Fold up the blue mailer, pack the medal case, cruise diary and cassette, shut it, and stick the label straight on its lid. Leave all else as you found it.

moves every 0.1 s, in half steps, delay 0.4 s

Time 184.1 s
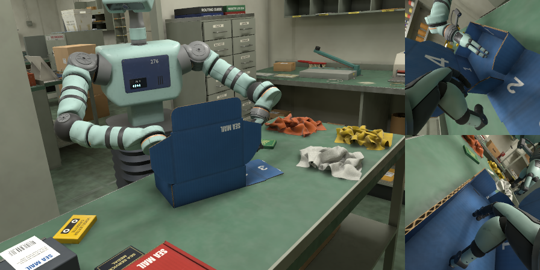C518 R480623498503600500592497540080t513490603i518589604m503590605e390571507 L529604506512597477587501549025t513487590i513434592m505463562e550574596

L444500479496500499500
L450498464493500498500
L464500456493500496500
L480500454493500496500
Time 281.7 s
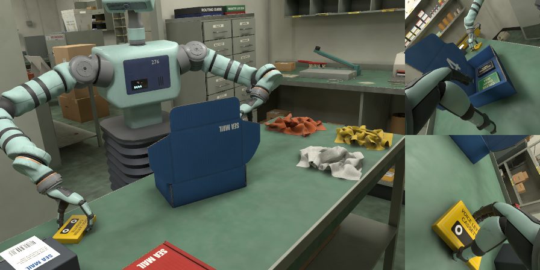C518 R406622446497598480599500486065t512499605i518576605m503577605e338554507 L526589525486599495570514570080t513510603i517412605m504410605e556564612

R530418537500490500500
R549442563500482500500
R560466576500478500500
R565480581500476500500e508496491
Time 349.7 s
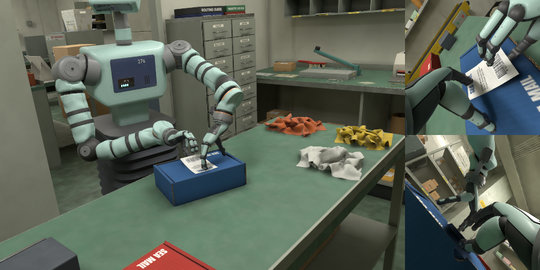C518 R483601510538557427537419455029t513517604i518559605m503559605e384608554 L501603499509599504568491573080t513510603i517415605m503410605e518563584

R471484477528488511500t501506500e484494465
R473490470529488513500e486488452
R475490470529490513500e490484451
R479496471529492514500e501484460 Lm500497499
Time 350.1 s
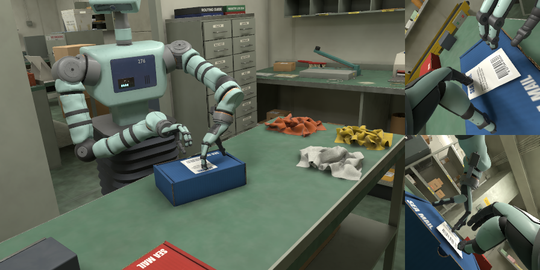C518 R478596514538566435542425449031t512515605i518559605m503559605e381609556 L501603499509599504568491572080t513510603i517415605m503410605e518563584

R483502471530494516500e511488474
R490508472528496519500e519486474
R494514471529498521500e523480464
R496518472528498523500e526480467 Lm500497500
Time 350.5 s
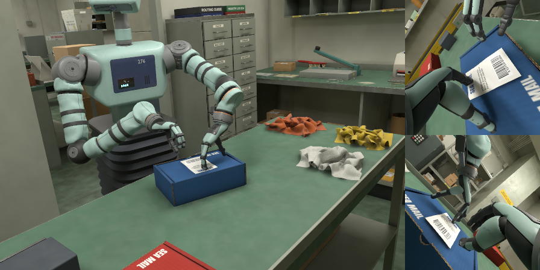C518 R472595508535581454553442438026t513520605i518559605m503559605e378606546 L501603499509599504568491572080t513510603i517415605m504411605e518563584

R497520474525500522500e527480469
R497522482519500515500e514484477
R496524493 Lm500497501
R498516499 L495504510
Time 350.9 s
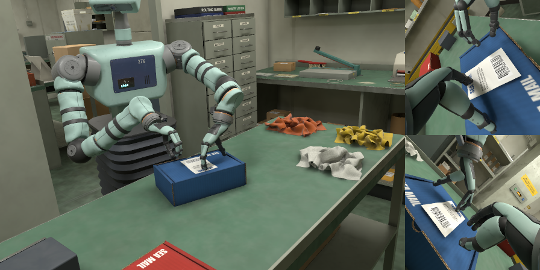C518 R470598502523594474562465430026t513520605i518559605m503559605e381603539 L501603499509599504568491572080t513510603i517415605m503410604e518563584

L488504522
L486506531
L486506531
L486504531m502503501
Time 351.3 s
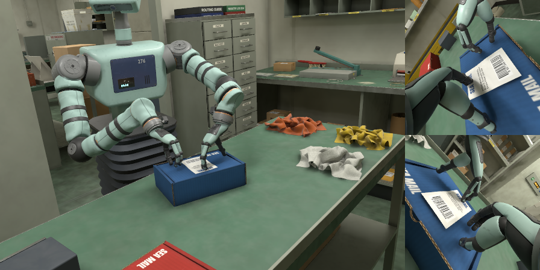C518 R469603499514598485565479427026t513520605i518559605m503559605e384600535 L501603499509599504568491572080t513510603i517415605m503410605e518563584

L486504531m503505502
L487504533i501496499m503506502
Rt499500499 L487504533i501495499m503507502
L487506533m503508502
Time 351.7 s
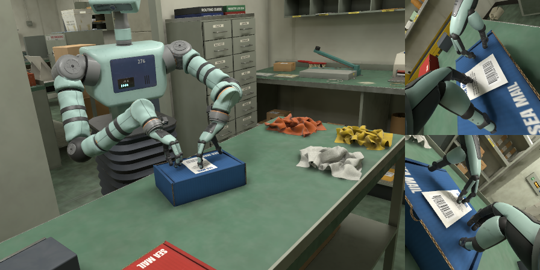C518 R469603499514598485565479427026t513520605i518559605m503559605e384600535 L498603504510599504568491573080t513510603i517415605m502405604e521566589

L486506531i501497499m503509502
Rt499500500 L486506531i500499500m503510501
L486504531i500501501
L485504534m502508501
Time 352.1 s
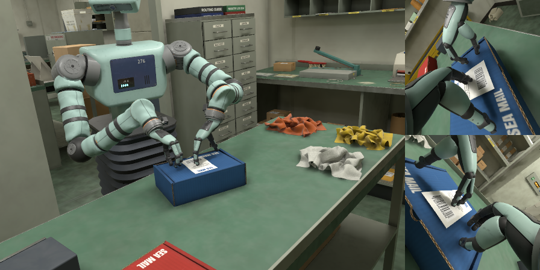C518 R469604499514598485565479427026t513520604i518559605m503559605e384600535 L495603511510599503568491573080t513510603i518411604m502405605e524568594

L487504533m502505501
L490504524
Lm501502501
hold
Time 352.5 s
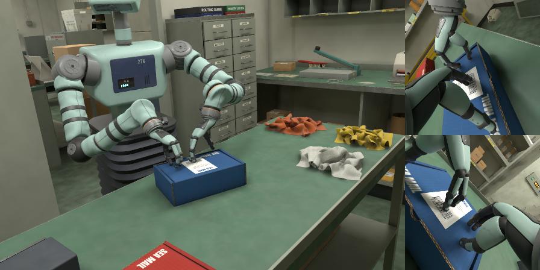C518 R469604499514598485565479427026t513520604i518559605m503559605e383600535 L492604517510599504568491573080t513510603i518410604m504412605e526570598

Rt499500501 Lm501500501
R498498501t499498501i500502500m500501500
R489476499t499492501i500507500m500507500 L508482506502500499500m501499501
R476446495500496500500t499484500i500513500m500513500 L519454509501498502500m500498501
R454434491500492500500t500488500 L539442514499494504500m499498500e523476516
R430442487498490501500t501493499 L562446521495492506500m498498499
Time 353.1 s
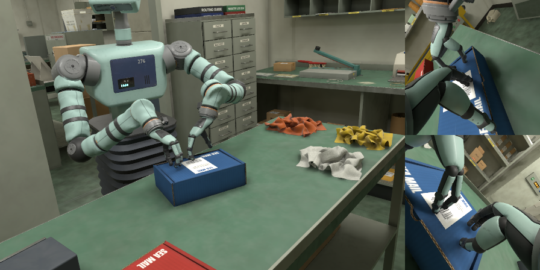C518 R469604499514598485565479427026t513520604i518559605m503559605e383600535 L490604520510599504568491573080t513510603i518412605m504414605e527571601

R414452485498488501500 L574458526494492508500
R410460484500486500500 L579464527492490509500
R409464481501486502500 L581468527492488509500
R409464481501488502500 L580470525492490509500
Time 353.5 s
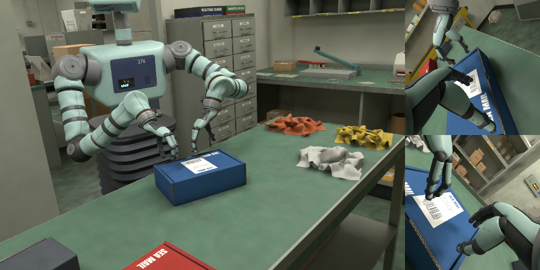C518 R464595497515598485567479429048t512508605i518569605m503570606e383600534 L495596522507600504567492574080t513510603i518412605m505412606e531567603

R436474487500490500500 L580472525494490508500
R474488495 L580470525494490508500
L557480519495492506500
L522492510
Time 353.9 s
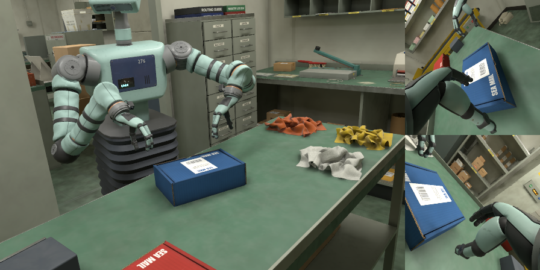C518 R445586494516598486574479436052t513507604i518572605m503572605e370599531 L512588527501600498561501579080t513510603i518412605m503411605e537564614

hold
hold
hold
L498496501
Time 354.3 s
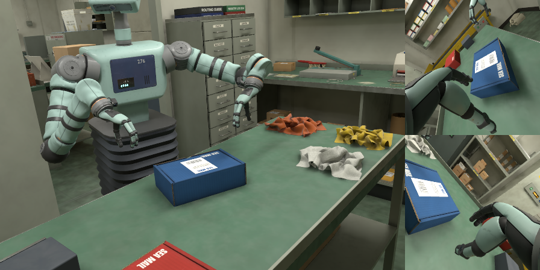C518 R437582492517598487577479440052t513507604i518572605m503572605e363597529 L528583532495600493555509583080t513510603i518412605m503411605e541561622

R499498502
hold
hold
hold
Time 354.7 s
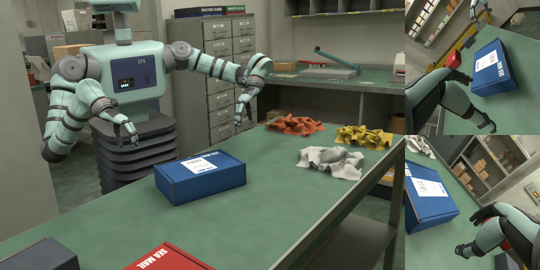C518 R437583492517598487577479439052t513507604i518572605m503572605e364597529 L528583532495600493555508583080t513510603i518412605m503411605e541561623

hold
hold
hold
hold
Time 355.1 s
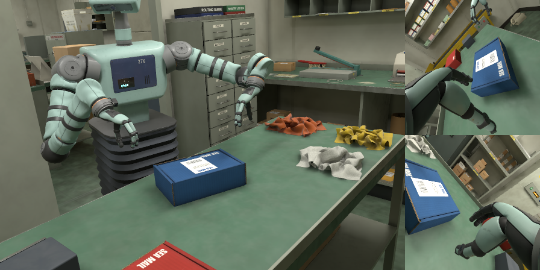C518 R437583492517598487577479439052t513507604i518572605m503572605e363597529 L529583532495600493555508583080t513510603i518412605m503411605e541561623

hold
hold
hold
hold
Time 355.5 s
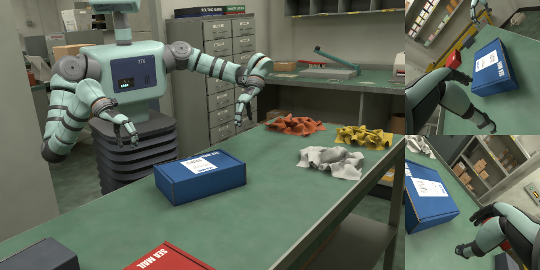C518 R437583492517598487577479439052t513507604i518572605m503572605e363597529 L529583532495600493555508583080t513510603i518412605m503411605e541561623

done
